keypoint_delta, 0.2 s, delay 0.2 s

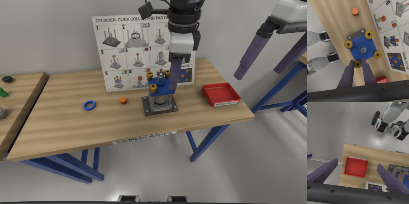R 316 227 306, 0 100 0, -98 0 -20, 128. L 64 278 311, 0 100 0, 11 0 99, 24. Base. Head 0 50. Camera 423, 0 77 64, 100 0 0

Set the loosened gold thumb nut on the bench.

R500500500 L500498500493499477507499523 B500500500
